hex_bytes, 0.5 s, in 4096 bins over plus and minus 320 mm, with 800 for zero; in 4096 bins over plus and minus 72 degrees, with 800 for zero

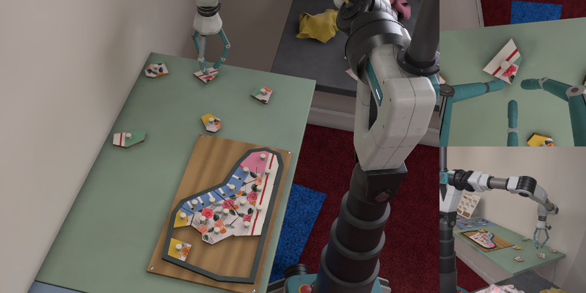R -27 1350 1588, 0 100 -1, 65 -1 -76, 29, tips 0 -21 199, 18 10 200, -18 10 199. Base. Camera 1420, 0 73 68, 100 -1 0

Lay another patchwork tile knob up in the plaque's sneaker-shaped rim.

83A7AE898800800800D61800800800800800800800800800800800800
